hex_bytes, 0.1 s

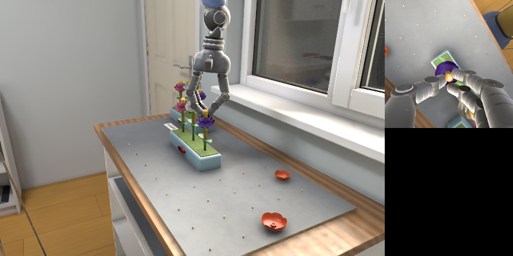R 42 268 894, -10 99 -5, -97 -9 23, 4, tips 0 -16 176, 15 14 178, -15 8 176. Base. Camera 469, 0 35 94, 100 0 0

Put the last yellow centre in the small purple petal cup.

8037FA80A800800800FFF800800800800800800800800800800800800
